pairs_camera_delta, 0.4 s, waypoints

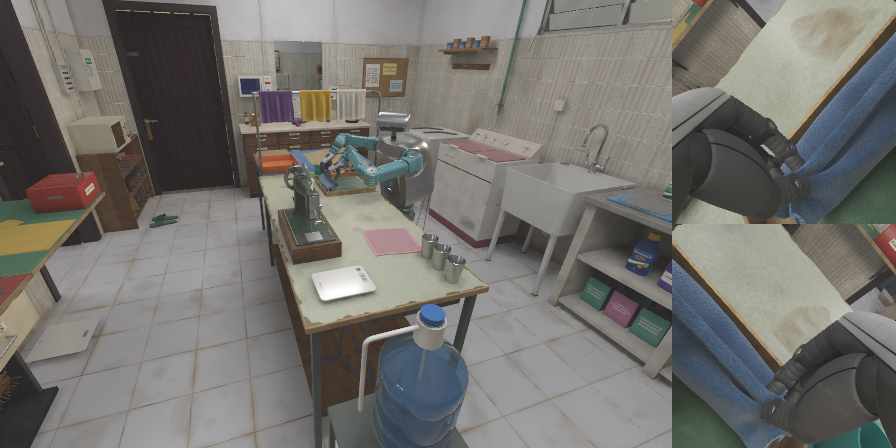R -68 -367 2228, -1 89 46, -89 20 -41, 1, tips 16 42 123, 21 59 126, 4 57 124. L -14 -288 2078, -1 89 46, 99 -5 12, 0, tips 19 -42 123, 24 -58 125, 4 -55 124. Base. Camera 1576, 1 -89 -46

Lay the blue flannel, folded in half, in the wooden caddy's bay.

R: position x=+38 y=+20 z=+24 rotation rx=+0.2 ry=-0.4 rz=-0.8 grip=-1 thumb thumb_x=+3 thumb_y=+25 thumb_z=-12 index index_x=-1 index_y=-19 index_z=-8 middle middle_x=+1 middle_y=-6 middle_z=-3 | L: position x=+38 y=+20 z=+24 rotation rx=+0.3 ry=-0.5 rz=-0.5 thumb thumb_x=-1 thumb_y=-23 thumb_z=-11 index index_x=-4 index_y=+18 index_z=-7 middle middle_x=+0 middle_y=+5 middle_z=-3 | base forward=+0 left=+0 turn_left=+0.0
